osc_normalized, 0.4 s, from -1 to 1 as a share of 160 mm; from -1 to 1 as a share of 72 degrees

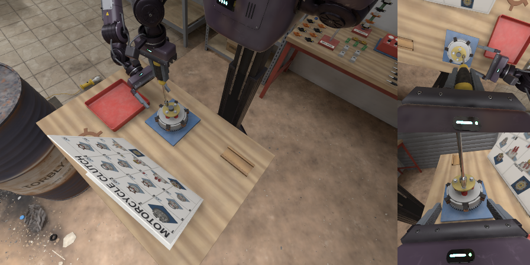R 337 -178 936, 0 84 -54, 100 -1 0, 110. L 344 -115 1109, -1 -1 -100, 16 -99 1, 29. Base. Camera 611 255 1539, -38 -28 -88, -65 76 4

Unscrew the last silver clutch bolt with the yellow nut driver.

[0.000, 0.000, 0.000, 0.000, 0.000, 0.000, -1.00, 0.000, 0.001, -0.031, 0.001, 0.003, -0.007, 1.00, 0.000, 0.000, 0.000]
